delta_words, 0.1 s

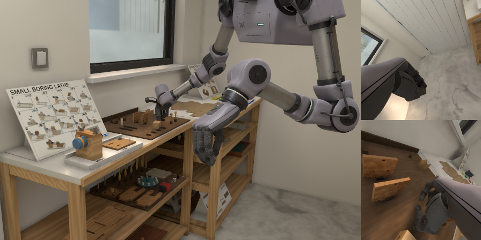R -102 480 1786, 0 100 0, -7 0 100, 13, tips 16 27 108, 23 66 109, 5 43 74, -11 40 66, -27 37 60. L 81 280 729, 8 99 -14, 97 -4 26, 0, tips 14 -41 124, 21 -51 125, 5 -50 125, -11 -51 122, -29 -52 109. Base. Camera 493, 1 25 97, 100 -4 0

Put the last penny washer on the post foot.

R left 1 down 5 tipaway 0 open 1t500500500i500500500m500500500r500500500l500500500 L right 0 open 1t500498499i500501499m500501500r500500500 B500500500
